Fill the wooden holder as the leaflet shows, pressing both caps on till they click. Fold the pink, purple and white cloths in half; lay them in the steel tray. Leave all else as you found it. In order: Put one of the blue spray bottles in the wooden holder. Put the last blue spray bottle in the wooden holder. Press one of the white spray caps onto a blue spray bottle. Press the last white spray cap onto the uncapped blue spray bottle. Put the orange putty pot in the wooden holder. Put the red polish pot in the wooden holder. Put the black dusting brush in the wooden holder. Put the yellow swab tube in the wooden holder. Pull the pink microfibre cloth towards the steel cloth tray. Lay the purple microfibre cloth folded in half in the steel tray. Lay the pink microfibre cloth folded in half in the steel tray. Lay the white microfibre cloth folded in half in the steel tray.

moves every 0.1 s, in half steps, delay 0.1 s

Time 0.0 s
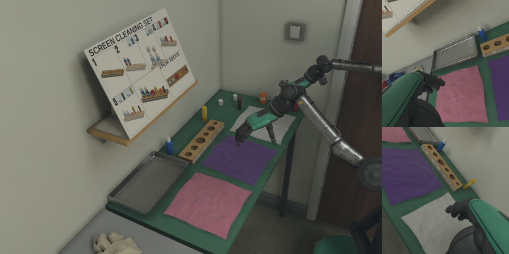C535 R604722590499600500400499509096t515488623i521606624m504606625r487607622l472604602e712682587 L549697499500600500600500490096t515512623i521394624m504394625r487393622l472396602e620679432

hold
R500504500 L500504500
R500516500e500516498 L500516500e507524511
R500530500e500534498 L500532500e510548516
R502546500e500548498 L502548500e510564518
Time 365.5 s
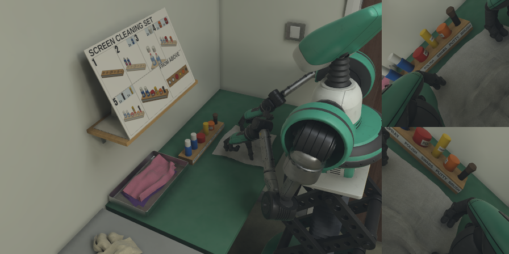C535 R558758596498600500409498541057t515511624i524583625m506583625r490540565l479539559e656677615 L541756553500600500579500438096t515512623i524394624m507394625r490460566l479461560e563733456

hold
Rt499497501
hold
Rt499496501
Rt499496500
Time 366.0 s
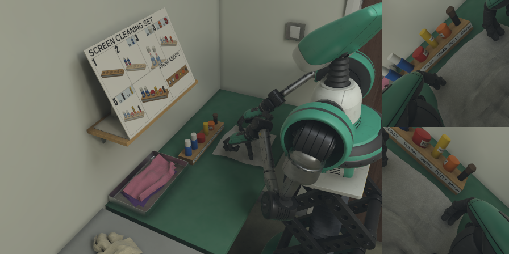C535 R558758596498600500409498541059t515510625i524584625m506585625r490540566l479539559e655677615 L541756553500600500579500438096t515512623i524394624m507394625r490460566l479461560e563733457

Rt499494500i500502501m500502500
R502500500t499493499
R504496499
R504490499t500494499
R503484497t500501500
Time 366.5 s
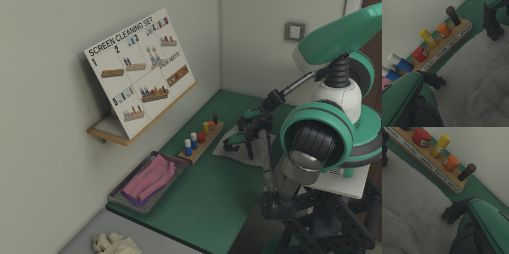C535 R558758596498600500409498541067t514504624i524587626m506586625r490540566l479539559e656676615 L541756553500600500579500438096t515512623i524394624m507394625r490460566l479461560e563733457

R505486497t501503500
R509490496501500498500
R517492492
R522494489500498498500t500501500
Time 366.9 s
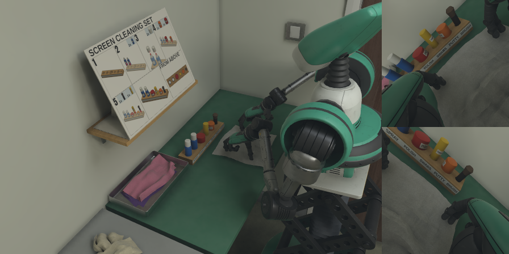C535 R560755596498600501409498541065t515506624i524587626m506586625r490540566l479539559e658675614 L541756553500600500579500438096t515512623i524394624m507394625r490460566l479461560e563733457

R526498488
R526500488
R522504489500500498500
R517508492
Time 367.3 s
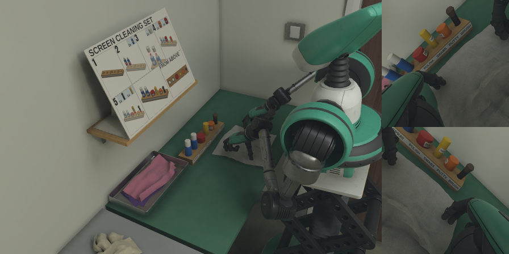C535 R564755593499600501408499540065t515507624i524587626m506586625r490540566l479539559e660672614 L541756553500600500579500438096t515512623i524394624m507394625r490460566l479461560e563733457

R511510493
R505510497
R501510498
R500510500
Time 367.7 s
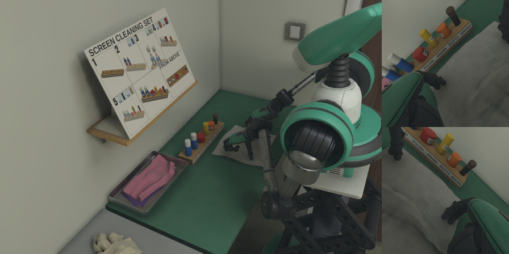C535 R567757592500600501409499540065t515507624i524586626m506586625r490540566l479539559e661672614 L541756553500600500579500438096t515512623i524394624m507394625r490460566l479461560e563733457

R500506500
hold
hold
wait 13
R500500500500500502500
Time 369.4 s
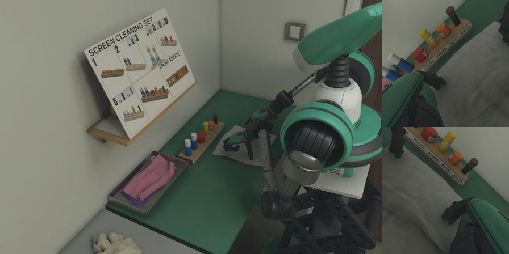C535 R567758592500600501409499540065t515507624i524586626m506586625r490540566l479539559e661673614 L541756553500600500579500438096t515512623i524394624m507394625r490460566l479461560e563733457

R502500500501500506500
R502502500504500507500
R502502500504500507500
R501502498501500506500
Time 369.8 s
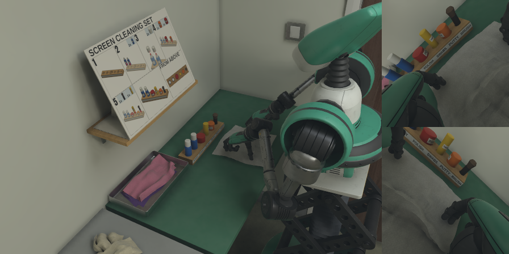C535 R567758592495600503409495540065t515506624i524586626m506586625r490540566l479539559e662672613 L541756553500600500579500438096t515512623i524394624m507394625r490460566l479461560e563733457

R502504500501500504500
R502504500
R504504499
R505504497
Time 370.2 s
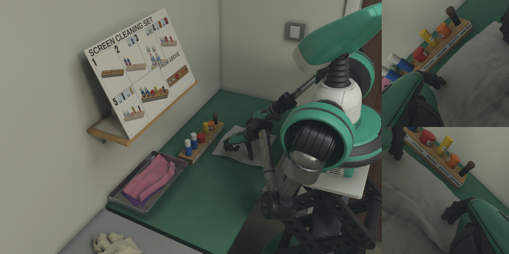C535 R567758592494600503409493540064t514507624i524586626m506586625r490540566l479539559e662672613 L541756553500600500579500438096t515512623i524394624m507394625r490460566l479461560e563733457

R507504496t501500501
R509504496
R509504496
R509504496t502496500
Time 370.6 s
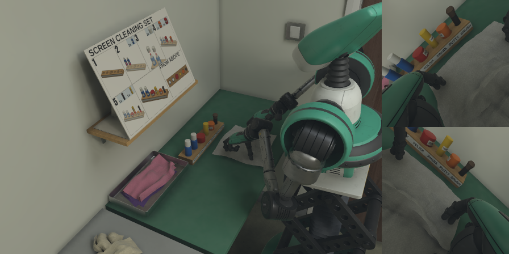C535 R568758591494600503409493540059t514512625i524586626m506586625r490540566l479539559e663671613 L541756553500600500579500438096t515512623i524394624m507394625r490460566l479461560e563733457

R509504496t502493500
R509504496t502492500
Rt501491500
Rt501490500
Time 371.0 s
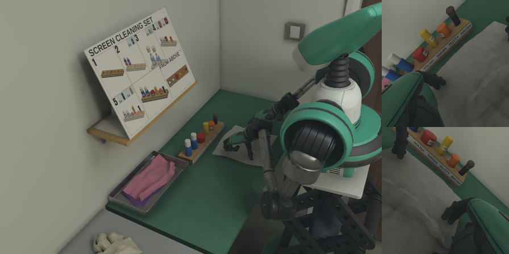C535 R570758591493600503409493540059t515512625i524586626m506586625r490540566l479539559e663671613 L541756553500600500579500438096t515512623i524394624m507394625r490460566l479461560e563733457

Rt501489500
Rt501489499
Rt501489499
hold
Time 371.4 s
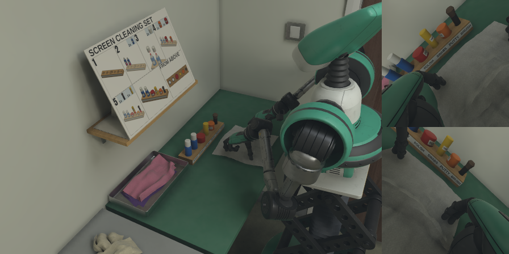C535 R570758591494600503409493540065t516507625i524586626m506586625r490540566l479539559e663671613 L541756553500600500579500438096t515512623i524394624m507394625r490460566l479461560e563733457

R502504500t500501500i500497500m500497500
R500504500499500496500t499505500i499499500
R500504502497500495500t499501500m500498500
R499504502497500497500t499505500i500496500m500496500
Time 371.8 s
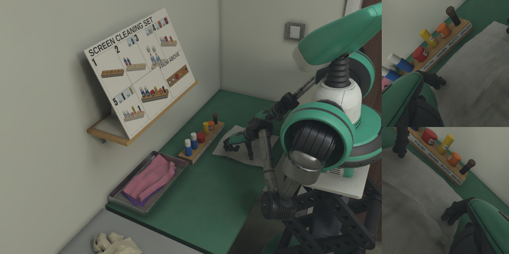C535 R570758591496600502409496540062t516507624i523585626m506584625r490540566l479539559e663671613 L541756553500600500579500438096t515512623i524394624m507394625r490460566l479461560e563733456

R497502505499500496500t499505500i500497500m500495500
R497502505499500494500i500496500m500495500
Rt499505500i500496500m500496500
Rt500505500i500496500
